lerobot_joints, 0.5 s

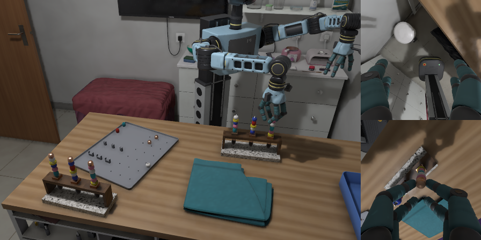R joints 104 37 -98 63 -80 96 -155, 586 -270 1044, -1 0 -100, 100 3 -1, 14, tips 18 -15 131, 19 15 131, -19 13 130, -19 -13 130. L joints 113 27 -95 63 -74 104 -54, 562 185 1139, 0 0 -100, 0 -100 0, 112, tips 19 66 131, 19 -66 131, -19 -66 131, -19 66 131. Torso joints 691. Base. Camera 1245 -1132 1657, -72 47 -52, 55 84 0
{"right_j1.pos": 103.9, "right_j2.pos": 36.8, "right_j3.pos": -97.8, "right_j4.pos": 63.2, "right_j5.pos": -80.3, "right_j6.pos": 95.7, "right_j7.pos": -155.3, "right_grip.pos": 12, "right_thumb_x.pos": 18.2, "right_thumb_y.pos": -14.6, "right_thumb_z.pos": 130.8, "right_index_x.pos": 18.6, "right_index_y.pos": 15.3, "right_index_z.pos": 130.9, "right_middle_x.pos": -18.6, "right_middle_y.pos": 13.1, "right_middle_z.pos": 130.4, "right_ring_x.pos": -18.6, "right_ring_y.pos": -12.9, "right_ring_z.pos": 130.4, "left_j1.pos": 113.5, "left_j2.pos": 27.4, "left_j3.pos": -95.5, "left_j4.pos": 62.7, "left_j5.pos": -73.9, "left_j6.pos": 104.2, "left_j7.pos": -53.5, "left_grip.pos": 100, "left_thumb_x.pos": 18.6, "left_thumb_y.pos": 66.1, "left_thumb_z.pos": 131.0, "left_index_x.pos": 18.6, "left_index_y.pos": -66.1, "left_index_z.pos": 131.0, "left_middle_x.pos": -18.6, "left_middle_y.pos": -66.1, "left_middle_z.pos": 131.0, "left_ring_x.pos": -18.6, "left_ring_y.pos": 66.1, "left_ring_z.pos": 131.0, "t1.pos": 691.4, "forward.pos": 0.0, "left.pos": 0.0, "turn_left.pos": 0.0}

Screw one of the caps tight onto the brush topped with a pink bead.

{"right_j1.pos": 106.1, "right_j2.pos": 39.5, "right_j3.pos": -100.5, "right_j4.pos": 70.1, "right_j5.pos": -78.3, "right_j6.pos": 94.2, "right_j7.pos": -100.2, "right_grip.pos": 0, "right_thumb_x.pos": 18.2, "right_thumb_y.pos": -4.6, "right_thumb_z.pos": 126.8, "right_index_x.pos": 18.6, "right_index_y.pos": -1.6, "right_index_z.pos": 123.6, "right_middle_x.pos": -18.6, "right_middle_y.pos": -0.9, "right_middle_z.pos": 124.4, "right_ring_x.pos": -18.6, "right_ring_y.pos": 1.1, "right_ring_z.pos": 124.4, "left_j1.pos": 113.5, "left_j2.pos": 27.4, "left_j3.pos": -95.5, "left_j4.pos": 62.8, "left_j5.pos": -73.9, "left_j6.pos": 104.2, "left_j7.pos": -53.5, "left_grip.pos": 100, "left_thumb_x.pos": 18.6, "left_thumb_y.pos": 66.1, "left_thumb_z.pos": 131.0, "left_index_x.pos": 18.6, "left_index_y.pos": -66.1, "left_index_z.pos": 131.0, "left_middle_x.pos": -18.6, "left_middle_y.pos": -66.1, "left_middle_z.pos": 131.0, "left_ring_x.pos": -18.6, "left_ring_y.pos": 66.1, "left_ring_z.pos": 131.0, "t1.pos": 691.6, "forward.pos": 0.0, "left.pos": -0.1, "turn_left.pos": 0.0}
